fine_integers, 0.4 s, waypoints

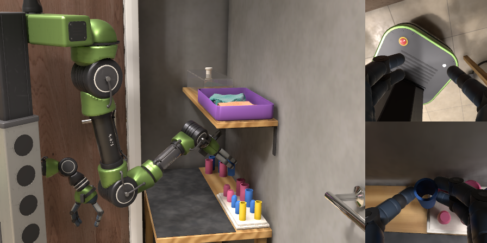R 623 -364 885, 60 -47 -65, -61 -79 1, 22, tips 0 -20 145, 12 18 146, -12 19 147. L 258 60 645, 0 0 -100, 45 -89 0, 56, tips 0 37 145, 12 -36 147, -12 -36 146. Base. Camera -873 -1267 1480, 77 59 -24, 61 -80 0
62285,-36405,88488,24910,-8430,11429,2210,0,-2049,14490,1151,1798,14629,-1151,1944,14685,25785,6025,64467,-30555,-7295,-37,5562,0,3684,14533,1152,-3586,14675,-1151,-3589,14635,0,0,0

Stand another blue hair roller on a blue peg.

51428,-44481,87190,22930,-11273,10477,714,0,-1251,14222,1152,1100,14428,-1151,1195,14465,25795,6032,64468,-30562,-7296,-59,5559,0,3680,14535,1151,-3640,14678,-1152,-3624,14640,11,-14,-1
